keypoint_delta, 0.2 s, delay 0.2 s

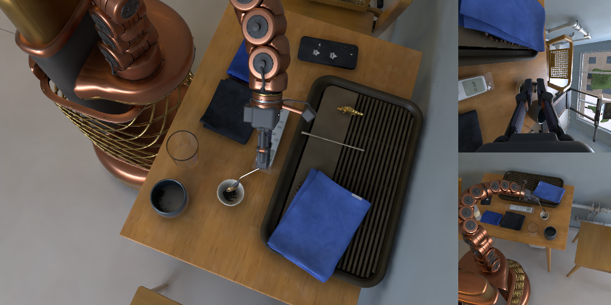R 72 847 274, -3 65 -76, -28 -74 -61, 8. Camera 999, -1 94 33, 100 1 0

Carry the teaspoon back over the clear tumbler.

R474490526473504507497518514
